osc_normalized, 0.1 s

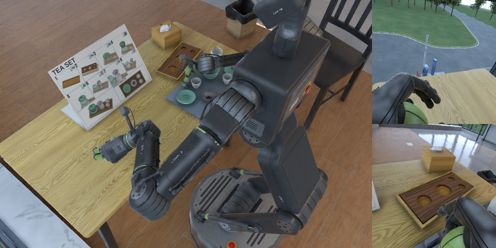R 502 -149 72, 33 27 -90, 63 -77 0, 71, tips 15 -12 123, 15 104 124, 6 43 74, -10 40 66, -22 39 59. L 442 403 155, 71 -4 -70, -6 -100 0, 31, tips 15 -24 124, 24 -70 125, 6 -70 125, -10 -40 66, -21 -39 60. Base. Camera -215 751 1158, 38 -49 -78, -78 -62 1

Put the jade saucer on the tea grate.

[-0.089, 0.069, -0.004, 0.005, -0.001, 0.093, -0.46, 0.000, 0.000, 0.000, 0.000, 0.000, 0.000, 0.000, 0.000, 0.000, 0.000, 0.000, 0.000, 0.000, 0.000, 0.000, 0.000, 0.000, 0.000, 0.000, 0.000, 0.000, 0.36, 0.000, 0.000, 0.000, 0.000, 0.000, 0.000, 0.000, 0.000, 0.000, 0.000, 0.000, 0.000, 0.000, 0.000, 0.000, 0.000, 0.000, 0.000]
